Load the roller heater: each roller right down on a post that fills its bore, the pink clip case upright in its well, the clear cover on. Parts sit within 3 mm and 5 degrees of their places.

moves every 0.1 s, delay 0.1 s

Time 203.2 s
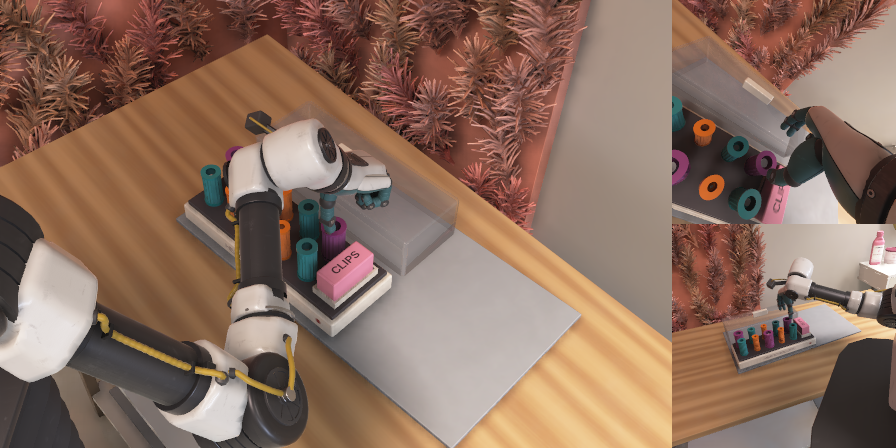C549 R508732461500600501569500572060t515509625i524587625m507582625r490541566l478539559e480700361

R503495556t500509500i500488500m500495500
R503495555500501500500t500508500i500490500m500495500
R502499546t500502500i500495500m500496500
R501504532t500503500i500497500
R501507517t501505499i499497500m500497499r500500499
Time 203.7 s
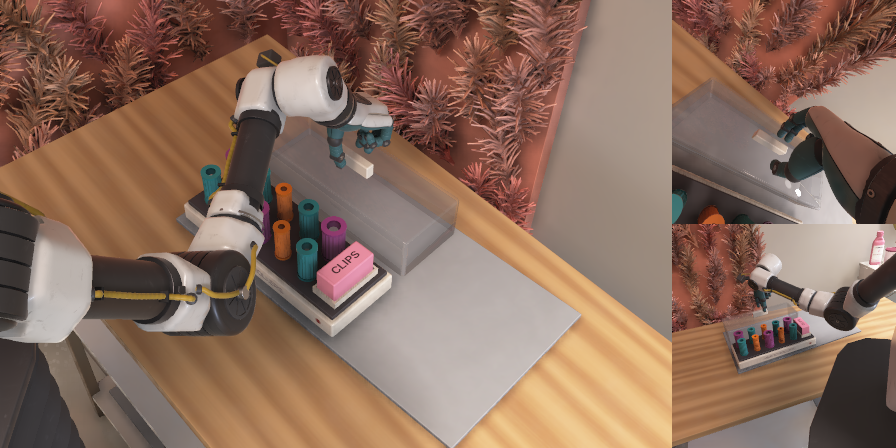C549 R509731488499600499570501572036t515521625i524572625m506572625r490541566l478539559e465697395

R501503506t500503500i500499500m500499500r500499500
Rt500501500
hold
hold
Rr500501500
hold
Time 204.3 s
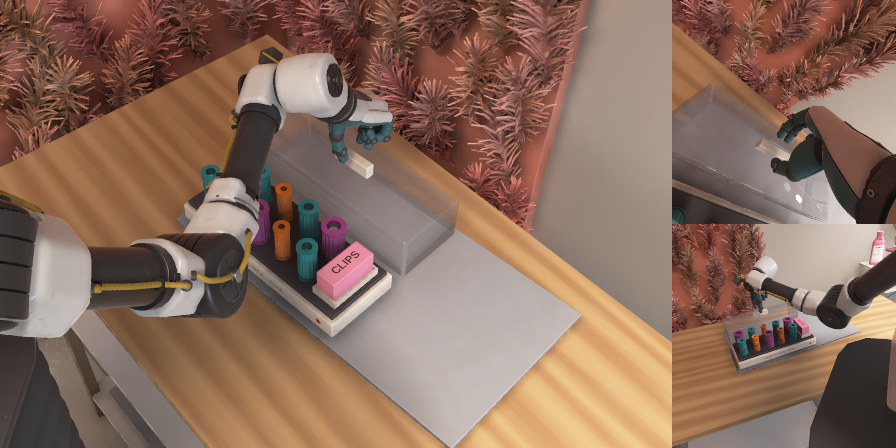C549 R510733491499600500570500572032t515524625i524571625m506570625r490540566l478539559e463695399

R500498498
R500497497
hold
hold
hold
R499507499t500506500i500495500m500495500
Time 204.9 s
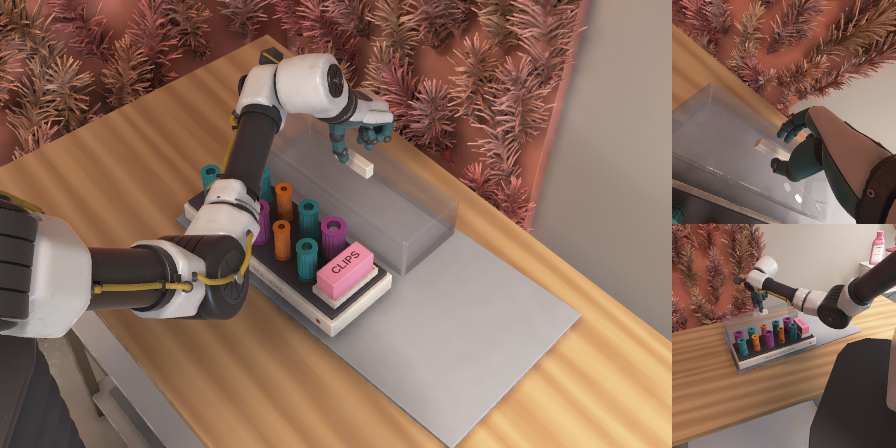C549 R510733491500600500570500572032t515524625i524571625m506570625r490540566l478539559e463696399

R499514499
R498514499i500495500m500495500
R499509499500500499500t500505500i500495500m500495500
Rt500504500i500495500m500495500
Rt500505500i500495500m500495500
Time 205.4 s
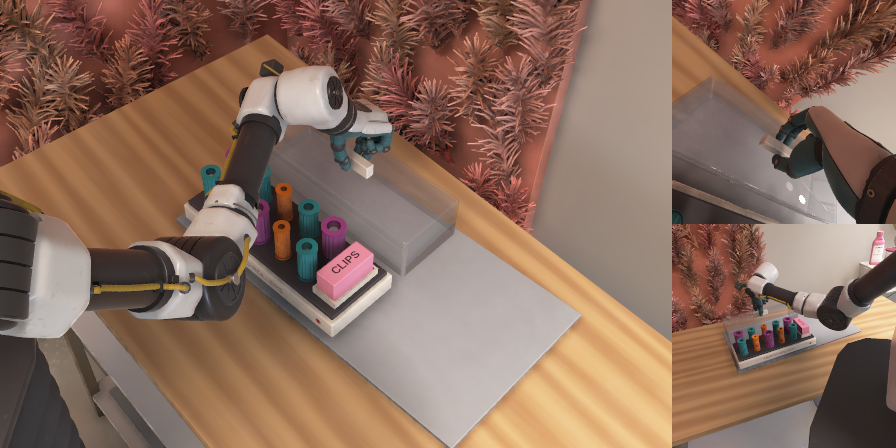C549 R510739491500600500570500572020t515530625i524565625m506564625r490540566l478539559e462696399

Rt500505500i500494500m500495500
Rt500500499i500494500m500499500
Rt500506498i499498499m500497498
Rt501513496i498495498m499494497r500500498l501500498
Rt502519494i498493497m499492496r500500497
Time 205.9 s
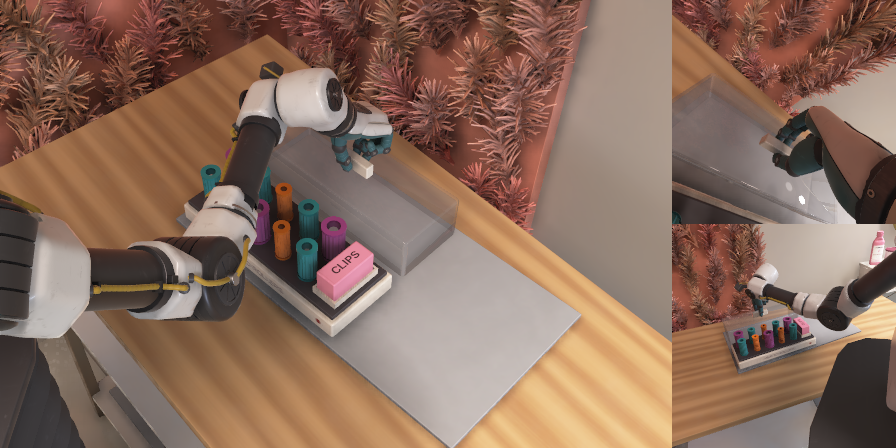C549 R510739491500600500570500572013t515532625i524559626m507560626r490540566l478539559e462696399

Rt502519494i499492497r500500497l501500497
Rm500492497r500500497
R499495499r500500497l500500498
R499484499r500500497l500500498
R499470499m499491496r500500497l500500498
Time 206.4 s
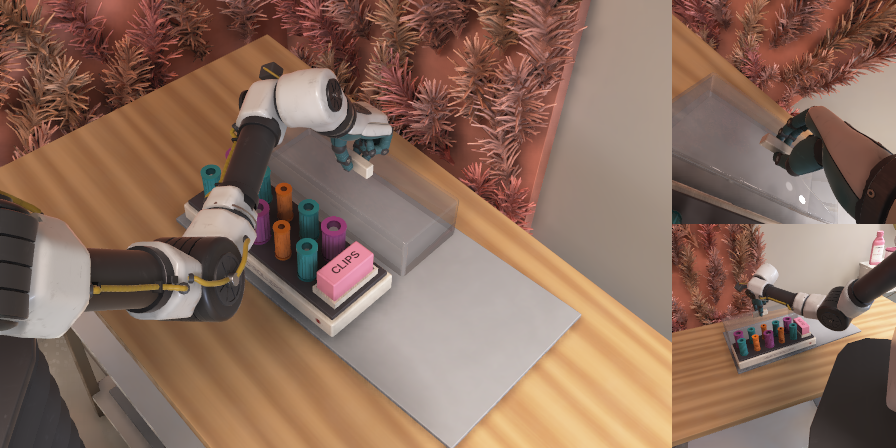C549 R510739491500600500570500572011t515534624i524560625m507560625r490540562l479540556e462696399

R498456498501500499500
R495448496r500501497l500501498
R490448491501500499500
R486454486
R481464480r500501499l500501498
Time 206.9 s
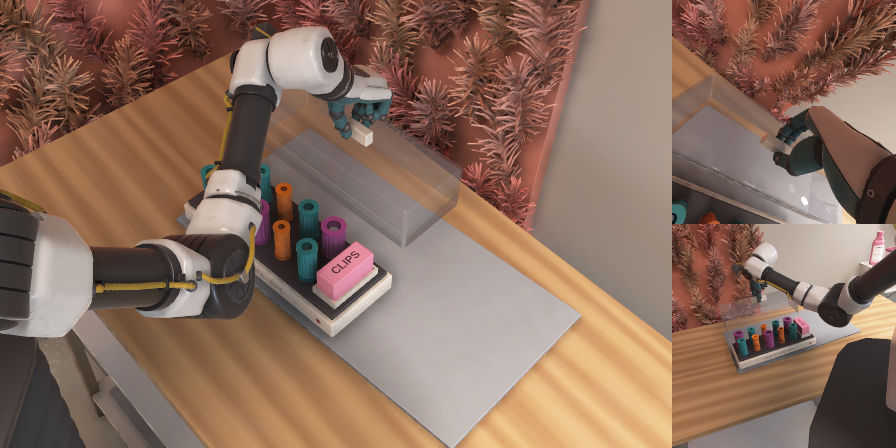C549 R509719489501600501570498572011t515534624i524560625m506560625r490541558l478541553e465695398

R476472476501500499500
R469483470
R464491465i498491497r499501499
R462497462500499500500
R463501463
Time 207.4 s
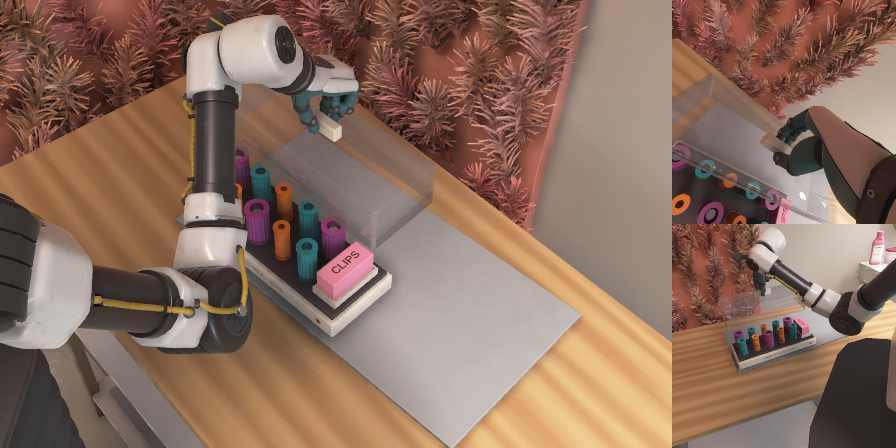C549 R496707476503600503570496571011t515534624i524560625m506560625r490542556l478541551e464701389

R469506469500500500500
R479508479
R488506489500500500500
hold
hold
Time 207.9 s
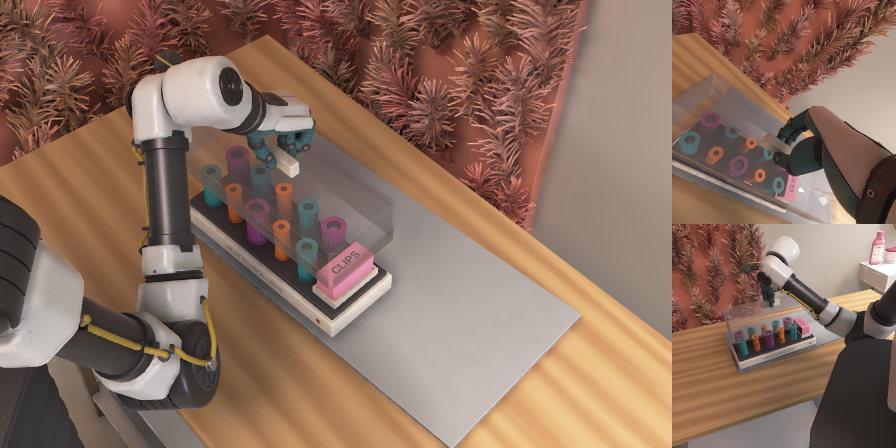C549 R483710463504600504570494572011t515534624i523560625m506560625r490542556l478542551e456709378

hold
hold
hold
R498498499
hold
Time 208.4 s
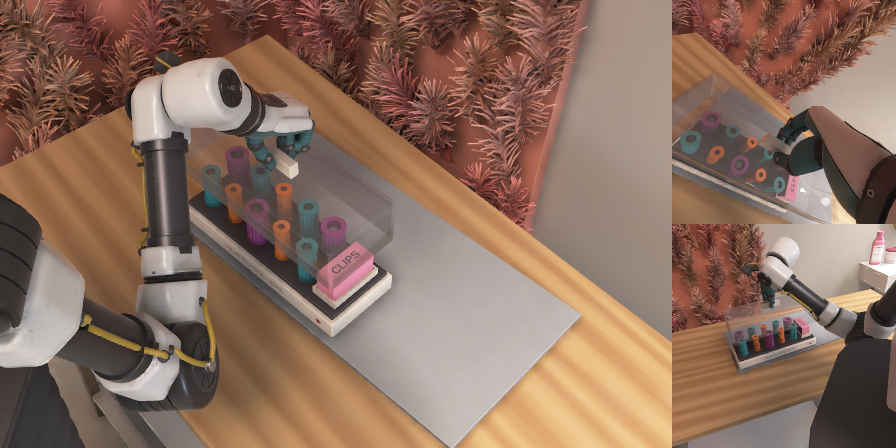C549 R483710463504600504569495572011t515534624i523560625m506560625r490542556l478542551e456709378

hold
hold
R497505499501499498500
R496514498501499497500
R496524497501499497500
R497529498
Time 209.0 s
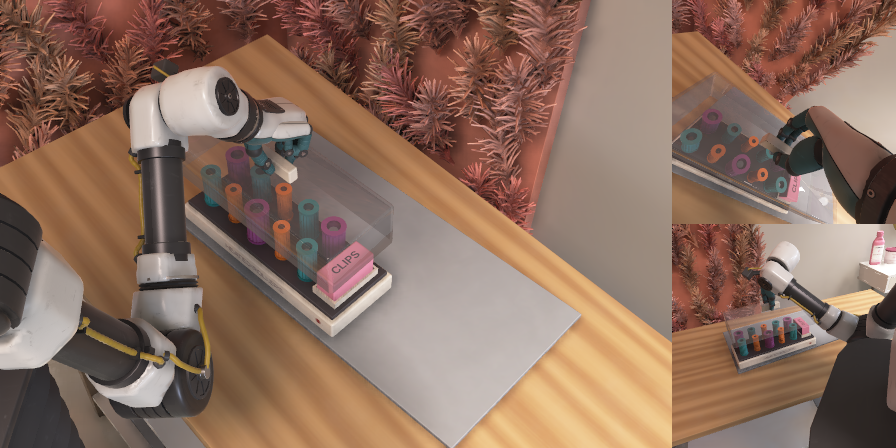C549 R482713462506600505569493572011t515534624i523560625m506560625r490542556l478542551e454711376

R498529498
R498522499
R499516499501501500500
R499511500
R500506501
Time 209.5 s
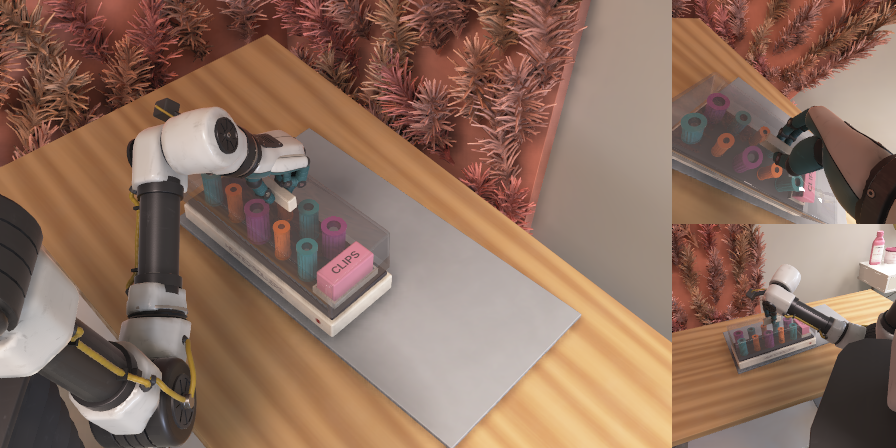C549 R482727462507600506569491572011t515534624i523560625m506560625r490542556l478542551e450713369

R501502503t501517494r500501500
R502500503499500501500
R502500503498500502500
R502502502496500503500
R501503502496500504500
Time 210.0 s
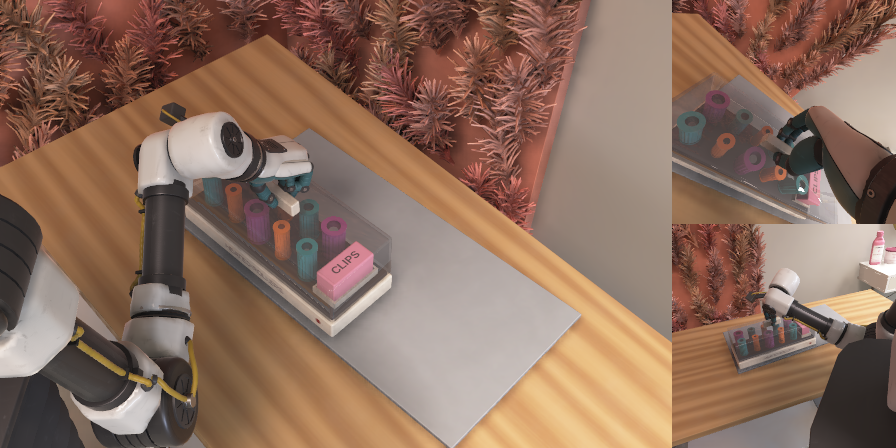C549 R483730463505600504569493572011t515534624i523560625m506560625r490543556l478542551e451713369

hold
R499499499499500501500
R499498499
hold
R499499499t500513496i499493498m500494498
Rt500504499i500498499m500498499
R499498500t500499500i500501500m500501500
R499498500t500497500i500503500m500503500
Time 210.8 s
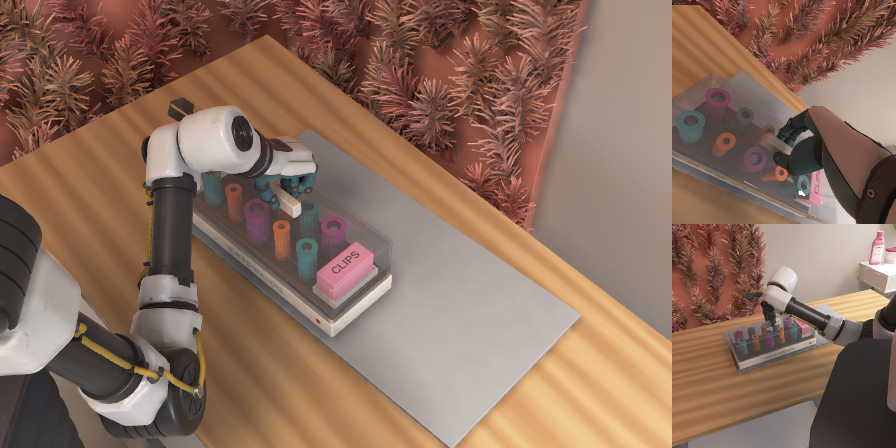C549 R483731463501600500569499572012t515533624i524560626m506560626r490543556l478542551e453712371

R499495500t500495500i500505500m500505500
R499485499t500484500i500516500m500516500r500498503l500499504
R498473497i500514500r500499503l500499503
R492465488500500501500t500490500r500498506l501498506
R486463478l501499503
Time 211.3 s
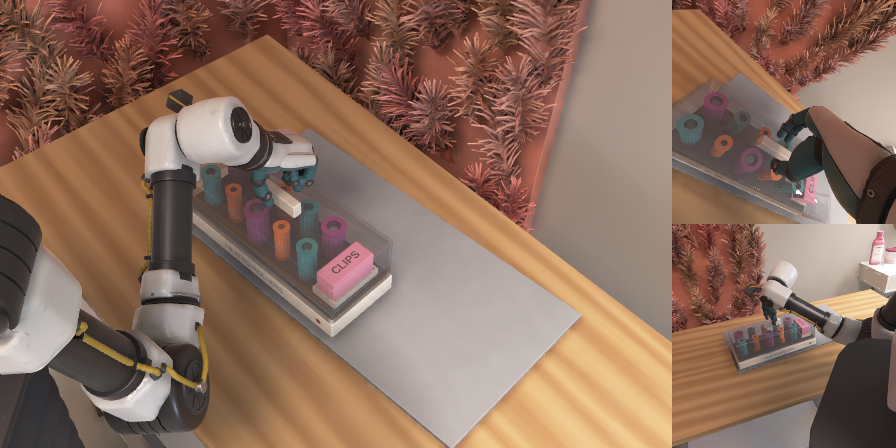C549 R483728463502600500569499572034t515522625i524571626m506571626r490542558l478541553e454711373

R484468474r500500502l500500503
R486475476r500500502l500500502
R491486485r500500502l501499502
Rt500501500l501500502
Rr500500502l501500501
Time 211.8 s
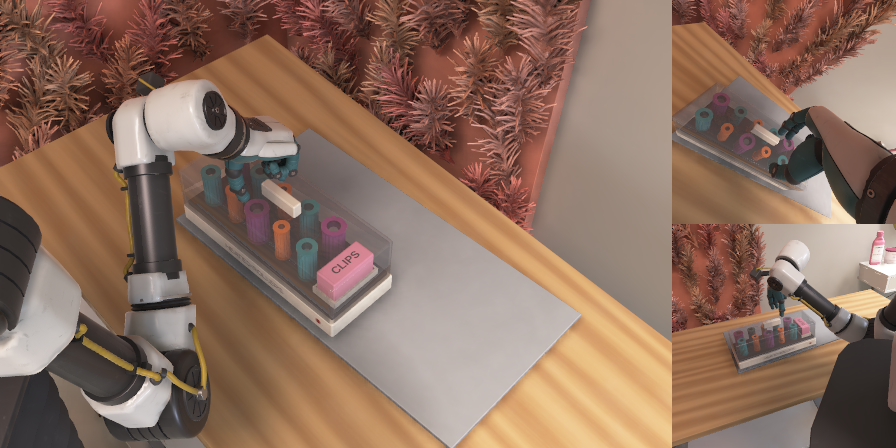C549 R478712453501600501569499572046t515516625i524577626m506577626r490541563l478539558e454712371

Rl500500501
hold
hold
hold
hold
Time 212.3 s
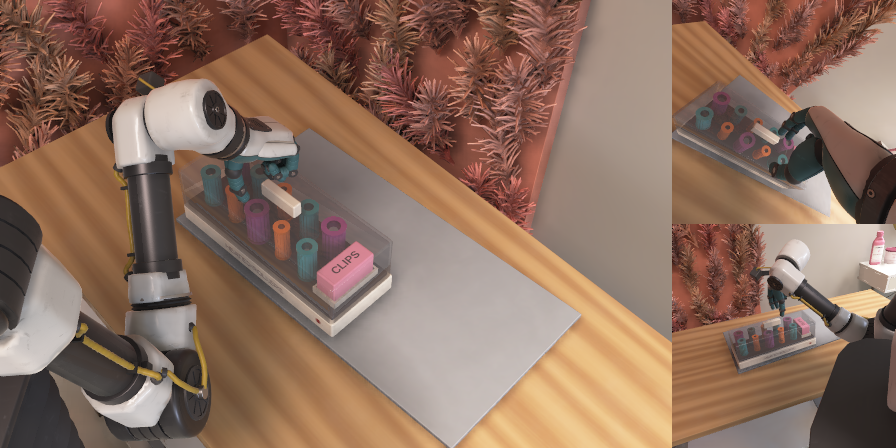C549 R478712452500600500569500572045t515517625i524577626m506577626r490541566l478539560e454712371

hold
hold
hold
hold
hold
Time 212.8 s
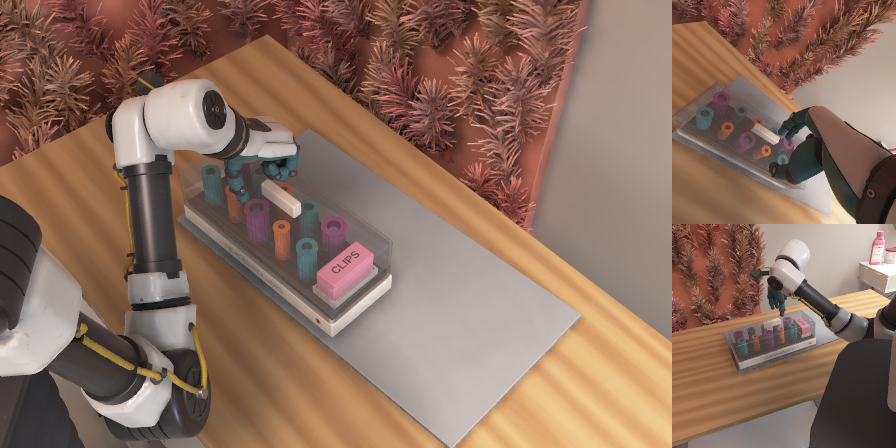C549 R478712452500600500569500572045t515517625i524577626m506577626r490541566l478539560e454712371

done
